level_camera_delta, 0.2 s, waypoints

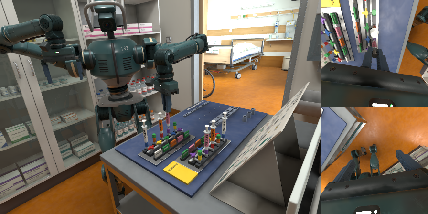R -403 153 770, 0 100 0, -97 0 -24, 110. L 7 302 736, 0 100 0, -53 0 85, 14. Base. Camera 465, -3 37 93, 100 7 0

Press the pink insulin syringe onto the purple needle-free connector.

R500500500 L500500500500500500496 B500500500
